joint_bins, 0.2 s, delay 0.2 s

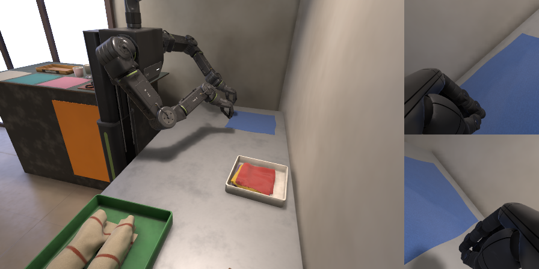R joints 30 -1 -64 92 -11 -71 49, 480 147 892, 23 8 -97, 91 33 25, 0, tips 13 39 102, 19 46 106, 4 41 104, -11 42 102, -23 44 91. L joints 67 79 -105 116 2 -38 92, 479 353 891, 24 1 -97, -97 -3 -24, 0, tips 13 -40 100, 20 -45 106, 4 -38 104, -10 -42 102, -23 -44 92. Torso joints 780. Base. Camera 596 -986 1383, -20 86 -48, 97 24 3

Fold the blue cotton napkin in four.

128 128 128 128 128 128 128 0 127 127 127 128 127 128 128 128 128 128 128 128 128 128 128 128 128 128 128 128 128 128 1 128 128 128 128 128 128 128 128 128 128 128 128 128 128 128 128 129 137 127
